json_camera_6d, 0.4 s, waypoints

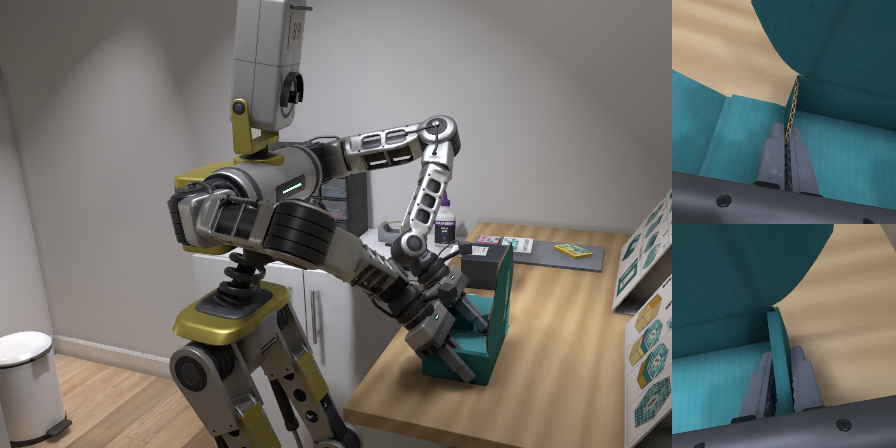R 230 256 1068, 67 74 -7, -39 27 -88, 14. L 292 199 1225, 69 72 -9, -41 29 -87, 2. Base. Camera 1450, -4 -95 -29
{"right": {"position": [0.230, 0.256, 1.068], "rotation": [0.636, -0.613, -0.470, -0.389, 0.271, -0.880], "gripper": 0.014}, "left": {"position": [0.292, 0.199, 1.225], "rotation": [0.595, -0.636, -0.492, -0.409, 0.287, -0.866], "gripper": 0.002}, "base": [0.000, 0.000, 0.000]}

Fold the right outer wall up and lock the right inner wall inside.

{"right": {"position": [0.231, 0.252, 1.064], "rotation": [0.618, -0.640, -0.457, -0.391, 0.253, -0.885], "gripper": 0.011}, "left": {"position": [0.292, 0.201, 1.225], "rotation": [0.600, -0.629, -0.494, -0.416, 0.282, -0.864], "gripper": 0.000}, "base": [0.000, 0.000, 0.000]}
